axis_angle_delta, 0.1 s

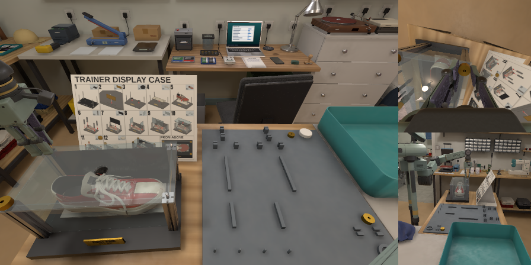R 718 147 194, 0 -1 -100, 96 -27 0, 24. Base. Head -29 41. Camera 230 -40 533, 66 -36 -66, -48 -88 0

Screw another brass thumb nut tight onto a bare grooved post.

position: -0.1 0.2 -0.2; rotation: 0.02 -0.01 -1.00 28.0; gripper: 1.4
base: 0.0 0.0 0.0
